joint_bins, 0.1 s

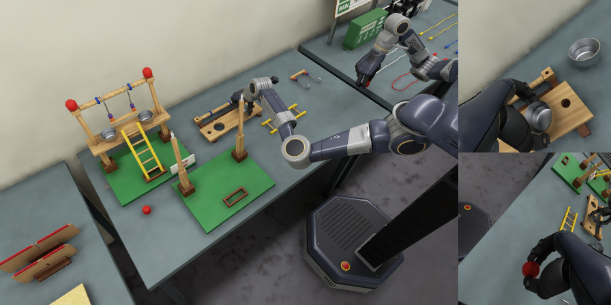R joints 36 59 -53 108 79 -111 -30, 385 -122 159, 0 -24 -97, 0 97 -24, 23, tips 14 26 125, 23 64 125, 6 65 125, -10 43 56, -22 42 51. L joints 45 67 -74 62 54 -58 17, 661 312 45, -2 -2 -100, -100 -1 2, 56, tips 15 -10 124, 23 -81 125, 7 -80 125, -10 -42 56, -22 -42 51. Torso joints 592. Base. Camera -29 901 951, 48 -35 -81, -60 -80 -1

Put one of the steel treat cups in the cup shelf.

128 128 128 128 128 128 128 22 128 128 128 128 128 128 128 128 128 128 128 128 128 128 128 127 134 128 129 132 124 130 156 128 129 128 128 127 128 128 126 128 128 128 128 128 128 128 128 128 128 128
